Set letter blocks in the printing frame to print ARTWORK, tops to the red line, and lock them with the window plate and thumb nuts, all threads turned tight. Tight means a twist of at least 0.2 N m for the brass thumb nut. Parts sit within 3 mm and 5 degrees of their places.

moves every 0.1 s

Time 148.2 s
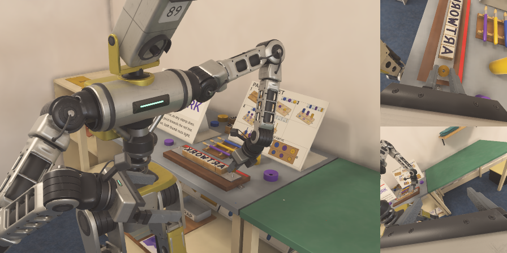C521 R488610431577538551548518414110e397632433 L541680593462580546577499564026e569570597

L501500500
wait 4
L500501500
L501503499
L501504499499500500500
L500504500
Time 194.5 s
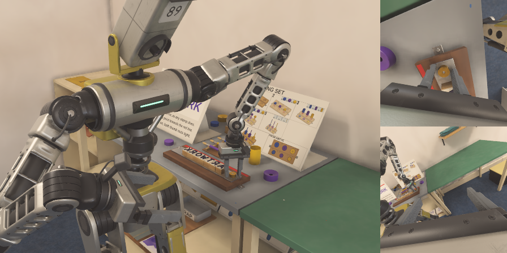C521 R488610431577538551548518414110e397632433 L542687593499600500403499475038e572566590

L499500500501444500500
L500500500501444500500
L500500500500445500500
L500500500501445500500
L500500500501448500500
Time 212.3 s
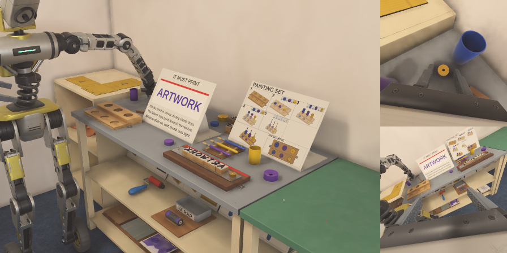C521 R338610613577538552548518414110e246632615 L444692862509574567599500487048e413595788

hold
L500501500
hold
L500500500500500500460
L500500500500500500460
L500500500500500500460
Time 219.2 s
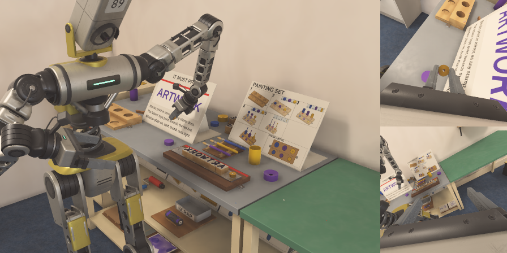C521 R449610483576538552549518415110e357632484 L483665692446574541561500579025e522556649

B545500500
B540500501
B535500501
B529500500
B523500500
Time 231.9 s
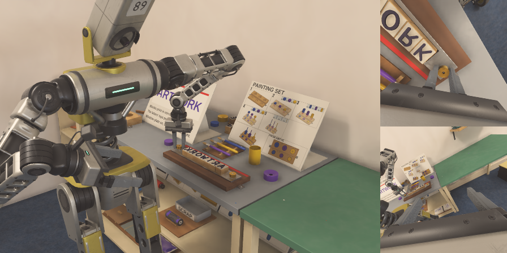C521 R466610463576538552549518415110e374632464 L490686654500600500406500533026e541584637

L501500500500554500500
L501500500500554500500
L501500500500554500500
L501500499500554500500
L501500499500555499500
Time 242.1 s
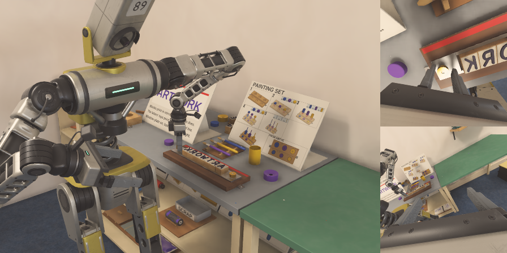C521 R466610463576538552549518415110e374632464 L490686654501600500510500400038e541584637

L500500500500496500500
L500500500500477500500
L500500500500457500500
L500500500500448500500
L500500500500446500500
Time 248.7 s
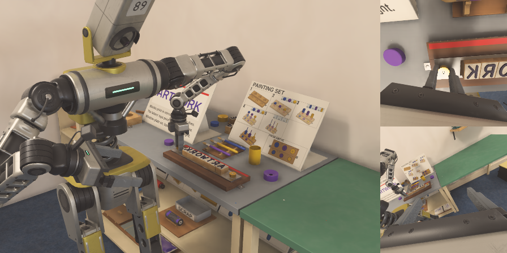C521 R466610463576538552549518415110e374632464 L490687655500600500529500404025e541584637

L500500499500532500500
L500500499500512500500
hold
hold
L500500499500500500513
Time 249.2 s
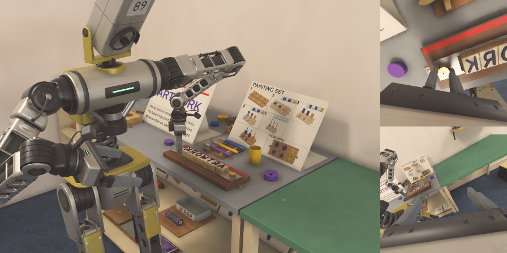C521 R466610463576538552549518415110e374632464 L490687655500600500511500401025e541585637

hold
hold
hold
L500500500500496500500
L500500500500478500500
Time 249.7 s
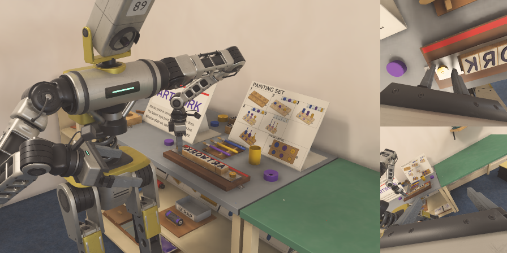C521 R466610463576538552549518415110e374632464 L490687654500600500517500401038e541585637

L500500500500458500500
L500500500500448500500
L500500500500446500500
L500500501500446500500
L500500501500446500500
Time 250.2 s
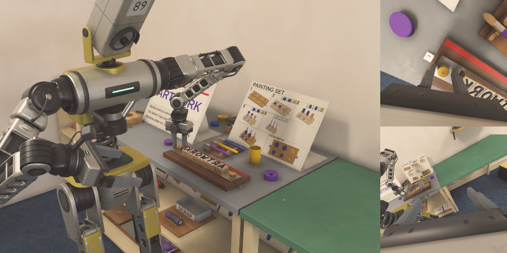C521 R466610463576538552549518415110e374632464 L490687654500600500590500456038e541584637

L500500500500446500500
L500500499500446500500
L500500500500446500500
L500500500500446500500
L500500500500446500500
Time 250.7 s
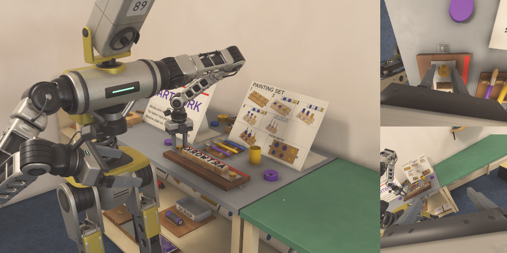C521 R466610463576538552549518415110e374632464 L490687654500600500585500552038e541584637

L500500500500446500500
L500500500500446500500
L500500500500446499500
L500500500500446499500
L500500500499446500500
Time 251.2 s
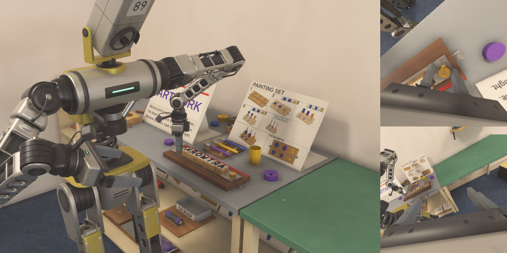C521 R466610463576538552549518415110e374632464 L490687654501600500503500600038e541584637

L500500500499446500500
L500500500500446500500
L500500500500445500500
L500500500500445500500
L500500500500446500500
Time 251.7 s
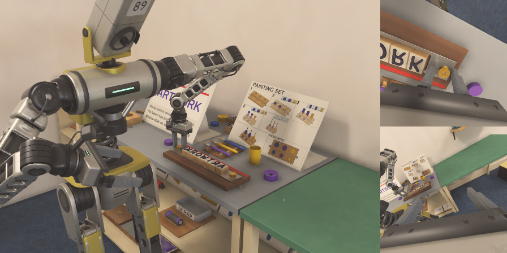C521 R466610463576538552549518415110e374632464 L490687654500600500417500556038e541584637

L500500500500446500500
L500500500500446500500
L500500500500446500500
L500500500500446499500
L500500500500446499500
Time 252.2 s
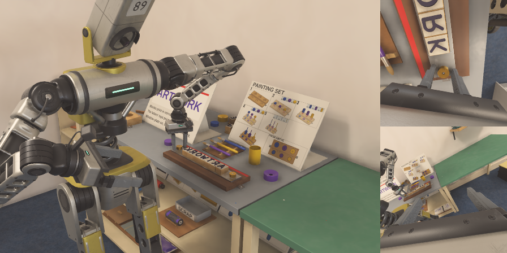C521 R466610463576538552549518415110e374632464 L490687654500600500408501461038e541584637

L500500500499446500500
L500500500499450500500
L500500500500468500500
hold
hold
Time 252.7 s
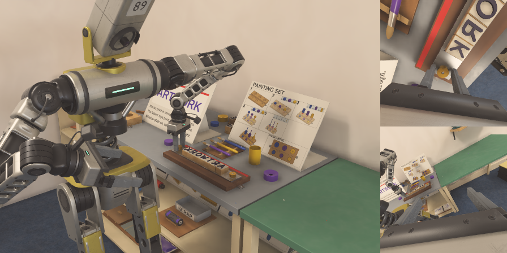C521 R466610463576538552549518415110e374632464 L490687654500600500445500417038e541584638

L500500500500500500462
hold
hold
hold
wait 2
L499500499500522500500
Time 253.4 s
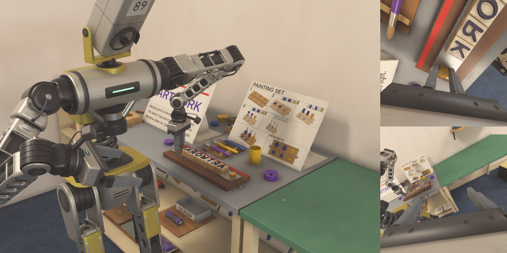C521 R466610463576538552549518415110e374632464 L490687654500600500445500416026e541584638

L499500499500545500500
L499500499500554500500
L500500500500554500500
L500500500500554500500
L500500500500554500500
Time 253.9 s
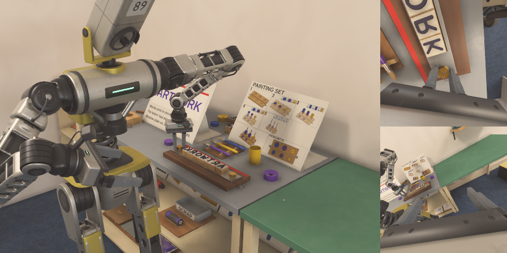C521 R466610463576538552549518415110e374632464 L490687654500600500400500492026e541584638

L500500500500554500500
L500500500501554500500
L501500500501554500500
L501500500500554500500
L501500500500555500500
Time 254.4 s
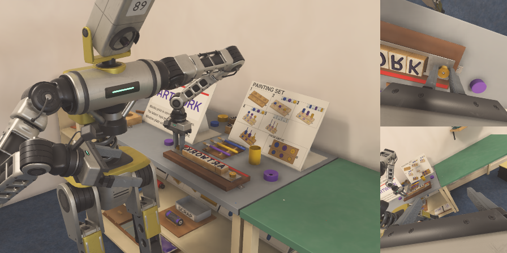C521 R466610463576538552549518415110e374632464 L489687654500600500432500573026e541584638

L501500500500555500500
L501500499500554500500
L501500499500554500500
L501500499500554500500
L501500499500554500500
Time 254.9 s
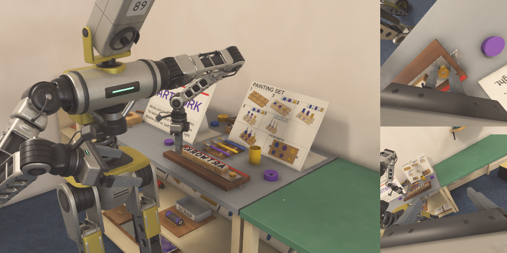C521 R466610463576538552549518415110e374632464 L489687655500600500534500594026e541584638

L501500498500554500500
L501500498500555500500
L501500498500555500500
L501500498500554500500
L501500498500554500500
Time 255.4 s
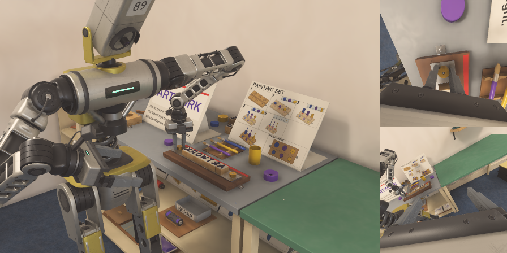C521 R466610463576538552549518415110e374632464 L490687655500600500598500522026e541584637

L501500498500554500500
L500500498500554500500
L500500498500554500500
L500500498500554500500
L500501498500554500500
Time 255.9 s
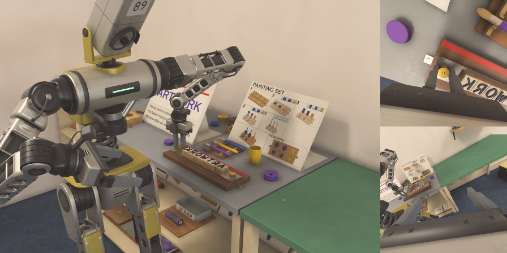C521 R466610463576538552549518415110e374632464 L490687655500600501572500430026e541585637

L500501498500554500500
L499501498500551500500
L499501498500532500500
L499500499500512500500
hold
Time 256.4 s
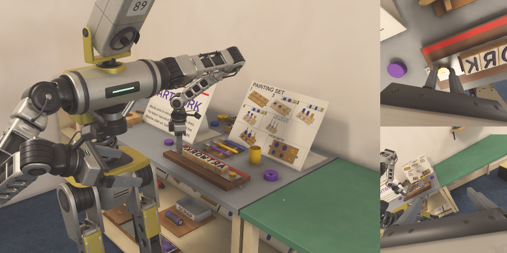C521 R466610463576538552549518415110e374632464 L490687655501600500511500401026e541585637

hold
L499500499500499500512
hold
hold
hold
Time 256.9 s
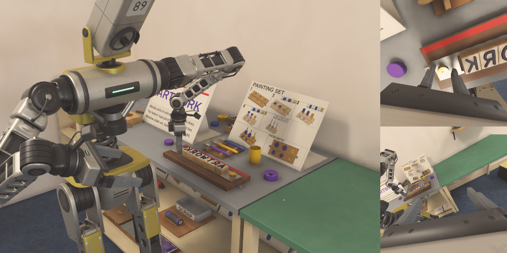C521 R466610463576538552549518415110e374632464 L490687654501600500511500401038e541585637

hold
L500500499500500501500
L499499499500496501500
L500499499500477500500
L500500500500456500500
L500500500500446500500
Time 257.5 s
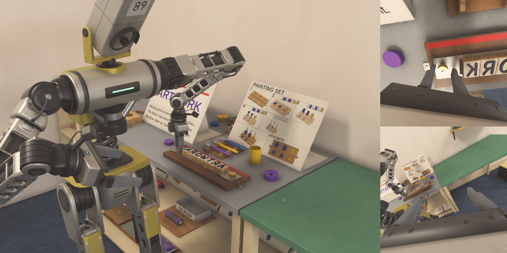C521 R466610463576538552549518415110e374632464 L490687654500600500543500410038e541584637

L500500500500444500500
L500500500500444500500
L500500500500444500500
L500500500500444500500
L500500500500444500500
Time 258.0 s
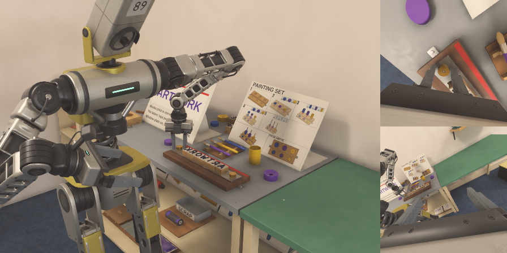C521 R466610463576538552549518415110e374632464 L490687654500600500600500490038e541584637

L500500500500444501500
L500500500500444501500
L500500500500444500500
L500500500500444500500
L500500500500444500500
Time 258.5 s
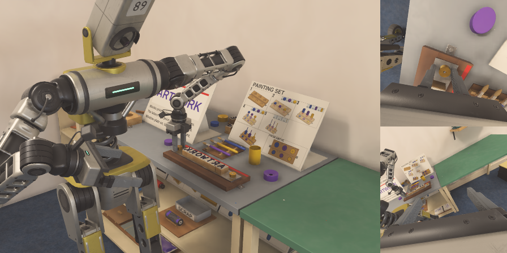C521 R466610463576538552549518415110e374632464 L489687654500600500559501580038e541584637

L500500500501444500500
L500500500500444500500
L500500500500444500500
L500500500500444500500
L500500500500444500500
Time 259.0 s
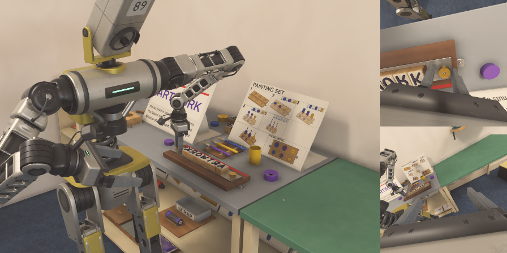C521 R466610463576538552549518415110e374632464 L490687654500600500461500592038e541584637

L500500500500444500500
L500500500500444500500
L500500500500444500500
L500500500500448500500
L500500500500467500500
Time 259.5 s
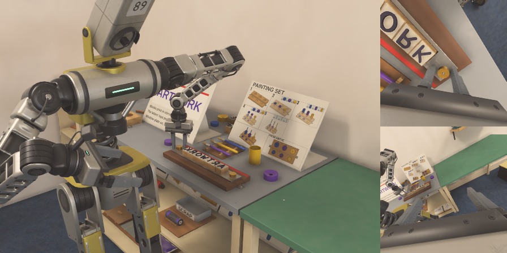C521 R466610463576538552549518415110e374632464 L490687654500600500401500516038e541584637

hold
hold
L500500500500500500462
hold
hold
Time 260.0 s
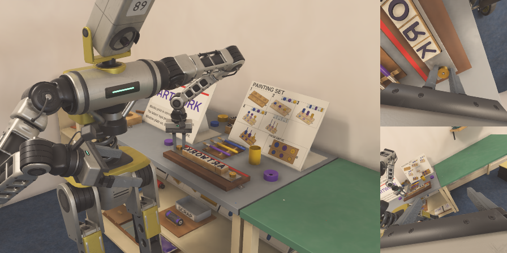C521 R466610463576538552549518415110e374632464 L490687654500600500400500505026e541584637

hold
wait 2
L500500500500521500500
L500500500500541500500
L500500500500550500500
L500500500500550500500
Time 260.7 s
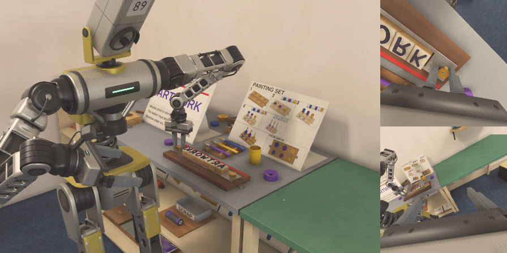C521 R466610463576538552549518415110e374632464 L489687654500600500414500551026e541584638

L501500500500550500500
L501500499500550500500
L501500499500551500500
L502500499500551500500
L502500498500550500500
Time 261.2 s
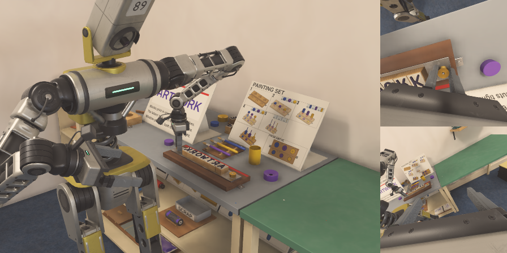C521 R466610463576538552549518415110e374632464 L489687655500600500489500599026e541584638

L502500498500550500500
L502500497499550500500
L502500497499550500500
L502500497499551500500
L501500496499549500500
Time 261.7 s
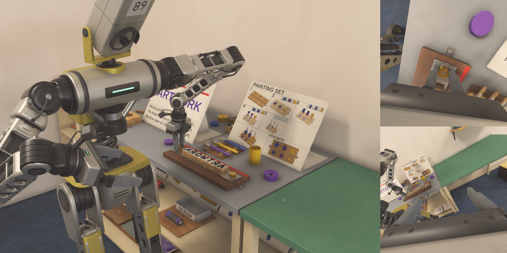C521 R466610464576538552549518415110e374632464 L489687655499600501566500575026e541584637

L501500496499538500500
L501500495499527500500
L501500495499521500500
L500500495498520500500
L500500495498520500500
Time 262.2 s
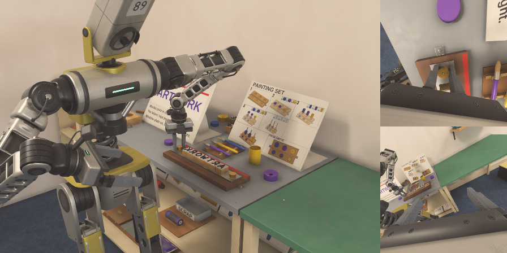C521 R466610464576538552549518415110e374632464 L490687655500600501597500523026e541584637

L500500495498521500500
L500500495499521500500
L499500496499520500500
L499500497499520500500
L499500498499521500500
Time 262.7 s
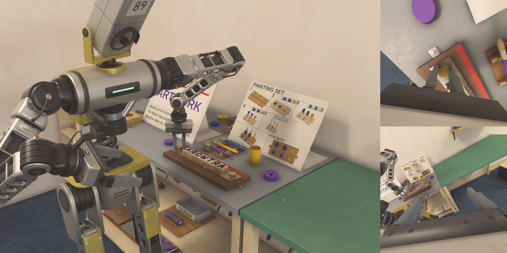C521 R466610463576538552549518415110e374632464 L490687655500600501599500485025e541584637

L499500498499521501500
L500500498499521501500
L500500498499521500500
L500500498500521500500
L500500498500521500500
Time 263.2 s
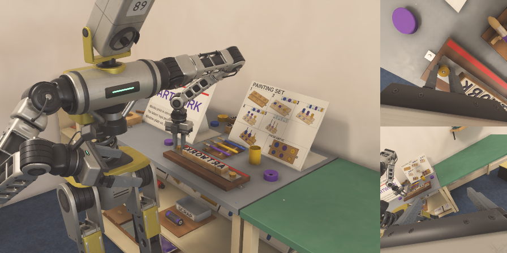C521 R466610463576538552549518415110e374632464 L490687654500600500589500454025e541584637

L500500499499521500500
L501500500499516500500
L501500500500511500500
L501500500500508500500
L501500500500507500500
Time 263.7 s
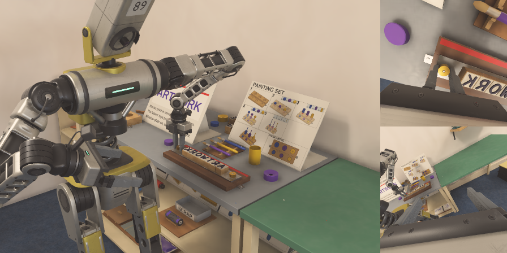C521 R466610463576538552549518415110e374632464 L489687654499600500572500431026e541585637

L501500500500508499500
L501500500500508499500
L501500499500512500500
L501500499500516500500
L502500499500512500500
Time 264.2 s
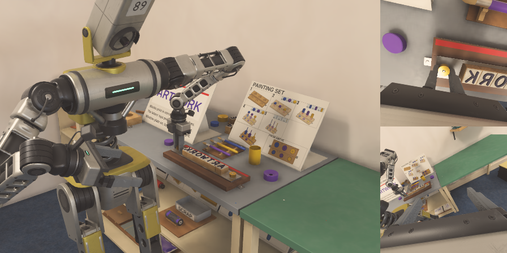C521 R466610463576538552549518415110e374632464 L489687654499600500558501418026e541585637

hold
hold
L500500500500500500500
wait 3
L500500500500500500519
hold
